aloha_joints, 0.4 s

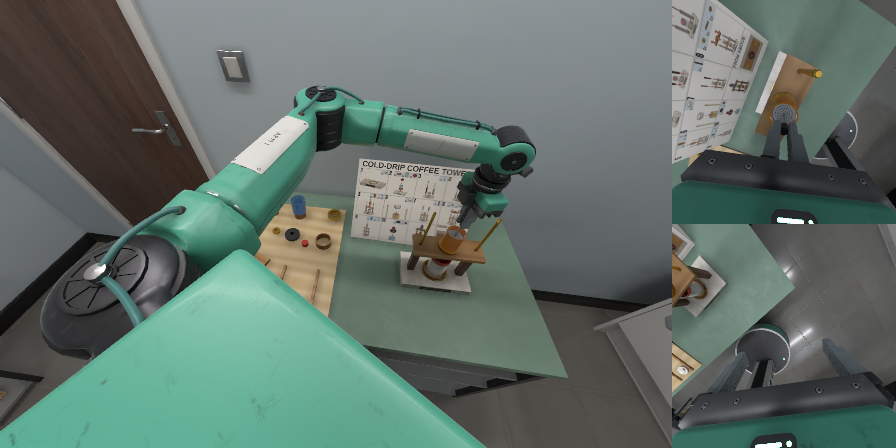R joints 109 64 -95 118 -77 97 -125, 486 -313 1148, 0 0 -100, 0 -100 0, 110. L joints 93 19 -96 83 93 -85 19, 638 34 1019, 0 0 -100, -71 -71 0, 11. Torso joints 686. Base. Head 38 49. Camera 117 47 1473, 51 41 -76, 62 -78 0
[1.619, 0.326, -1.682, 1.452, 1.627, -1.476, 0.333, 0.10, 1.905, 1.113, -1.650, 2.060, -1.337, 1.694, -2.185, 1.00, 0.686, 0.000, 0.000, 0.000, 0.668, 0.854]

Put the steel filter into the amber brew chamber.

[1.580, 0.322, -1.718, 1.444, 1.596, -1.422, 0.332, 0.07, 1.903, 1.113, -1.651, 2.062, -1.339, 1.692, -2.185, 1.00, 0.687, 0.000, 0.000, 0.000, 0.668, 0.854]
